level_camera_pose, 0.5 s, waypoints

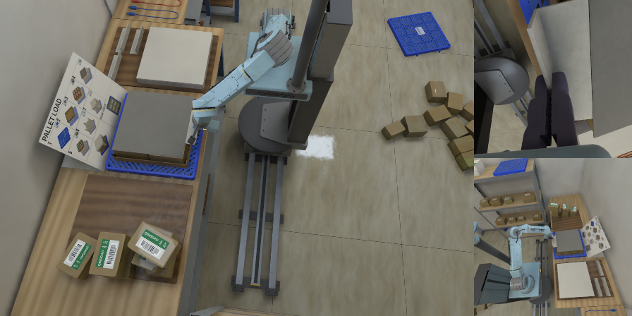R -160 1253 655, -24 97 3, -96 -25 11, 2. Base. Camera 1391, 0 92 39, 100 0 0
R460813414476597503404475511002 B500500500

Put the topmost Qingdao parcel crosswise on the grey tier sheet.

R468773439476597503404476511000
